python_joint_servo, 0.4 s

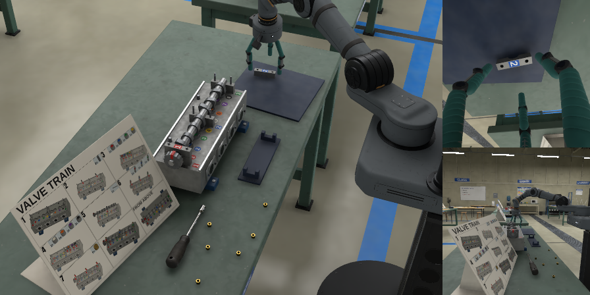R joints 32 6 65 55 -25 64 2, 582 -439 43, 1 -15 -99, 80 59 -8, 104. Torso joints 756. Base. Camera 58 1404 1320, 27 -70 -66, -93 -36 1
arm.servo_j([0.565, 0.112, 1.140, 0.955, -0.437, 1.110, 0.029])
arm.gripper.move(0.104)
torso.move(0.756)
base.move(0.000, 0.000, 0.000)

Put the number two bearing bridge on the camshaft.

arm.servo_j([0.567, 0.114, 1.168, 0.943, -0.430, 1.087, 0.034])
